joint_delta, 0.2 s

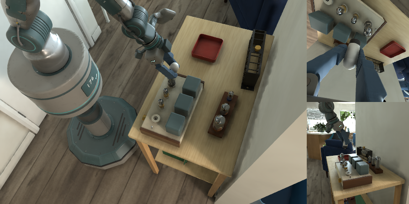R joints -2 19 128 -4 6 4, 551 16 224, 45 1 -89, -4 100 -1, 30. Torso joints 244. Camera 687 -518 1038, -20 41 -89, 97 22 -11

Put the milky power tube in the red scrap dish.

R442527435507577509470
